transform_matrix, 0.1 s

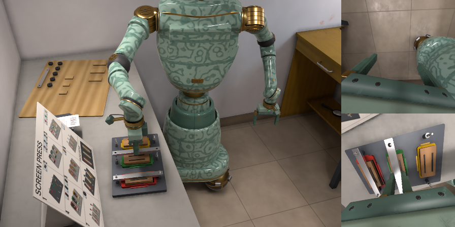R 653 -266 879, -1 -1 -100, -99 -12 1, 17. L 83 406 527, 1 0 -100, 0 -100 0, 110. Base. Camera 1552 -152 1744, -79 1 -61, 2 100 0
right matrix: 0.124 -0.992 -0.007 0.653 -0.992 -0.124 -0.005 -0.266 0.004 0.008 -1.000 0.879; gripper: 0.017
left matrix: 1.000 -0.002 0.008 0.083 -0.002 -1.000 0.002 0.406 0.008 -0.002 -1.000 0.527; gripper: 0.110
base: 0.000 0.000 0.000

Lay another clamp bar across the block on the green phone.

right matrix: 0.124 -0.992 -0.007 0.653 -0.992 -0.124 -0.005 -0.266 0.004 0.007 -1.000 0.877; gripper: 0.011
